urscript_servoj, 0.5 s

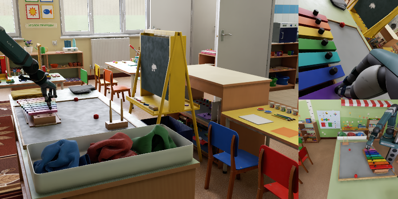R joints -74 22 110 10 0, 208 545 96, -1 0 -100, 27 96 0, 0, tips 14 39 125, 18 49 125, 7 43 71. Torso joints 471. Base. Camera 1122 -930 534, -24 94 -25, 97 25 0
servoj([-1.2943, 0.3831, 1.9275, 0.1806, -0.0030])
rq_move(255)
set_thumb([0.014, 0.039, 0.125])
set_index([0.018, 0.049, 0.125])
set_middle([0.007, 0.043, 0.071])
set_torso([0.471])
set_base([0.000, 0.000, 0.0000])

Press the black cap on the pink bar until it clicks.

servoj([-1.2394, 0.3061, 2.0039, 0.1862, 0.0020])
rq_move(254)
set_thumb([0.015, 0.043, 0.124])
set_index([0.017, 0.051, 0.126])
set_middle([0.007, 0.043, 0.073])
set_base([0.000, 0.000, 0.0003])
